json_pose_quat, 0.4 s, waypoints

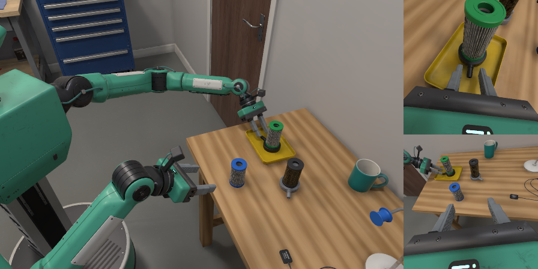R 655 180 255, 35 77 -53, 91 -41 0, 68. L 643 667 38, 70 -31 -64, -40 -92 1, 34. Camera 918 -240 868, -39 62 -68, 85 53 0
{"right": {"position": [0.655, 0.180, 0.255], "rotation": [0.262, -0.733, -0.476, -0.408], "gripper": 0.068}, "left": {"position": [0.643, 0.667, 0.038], "rotation": [0.089, 0.886, -0.183, 0.416], "gripper": 0.034}}

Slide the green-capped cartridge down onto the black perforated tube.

{"right": {"position": [0.654, 0.180, 0.256]}, "left": {"position": [0.599, 0.686, 0.105], "rotation": [0.090, 0.886, -0.183, 0.416]}}
